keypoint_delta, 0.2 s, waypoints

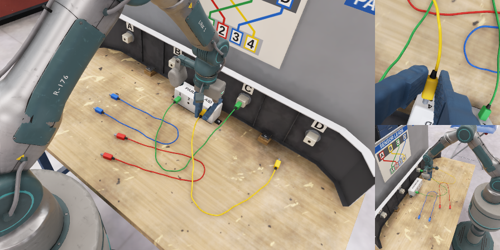R 98 659 642, 0 100 -1, -85 1 53, 15. Base. Camera 1594, 6 75 66, 100 -9 0

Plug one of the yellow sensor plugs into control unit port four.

R498542530486500509513499497 B500500500
